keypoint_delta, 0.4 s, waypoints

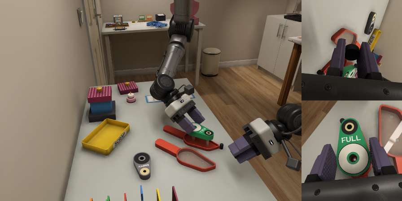R 138 447 623, 63 58 -52, -64 0 -77, 54. L 227 434 464, -81 57 -8, -58 -82 0, 22. Base. Camera 519, -2 49 87, 100 3 0

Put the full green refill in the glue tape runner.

R500503500493500492506500507 L500500500513518500487482500 B500500500
